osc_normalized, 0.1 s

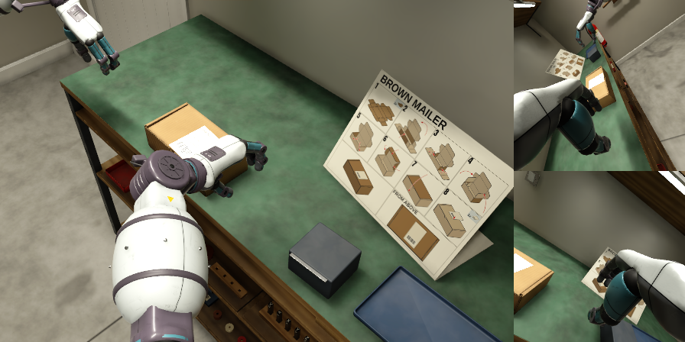R 725 -275 1049, 42 -1 -91, 91 1 42, 63, tips 21 16 153, 30 99 155, 6 100 155. L 726 306 1046, 14 3 -99, -17 99 0, 62, tips 21 -17 153, 30 -99 154, 6 -99 155. Base. Camera 244 -848 1866, 46 50 -73, 73 -69 -1

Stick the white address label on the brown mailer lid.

[0.000, 0.000, 0.000, 0.000, 0.000, 0.000, -0.05, 0.000, 0.000, 0.000, 0.000, 0.000, 0.000, 0.000, 0.000, 0.000, 0.000, 0.000, 0.000, 0.000, 0.000, 0.000, -0.05, 0.000, 0.000, 0.000, 0.000, 0.000, 0.000, 0.000, 0.000, 0.000, 0.000, 0.000, 0.000]
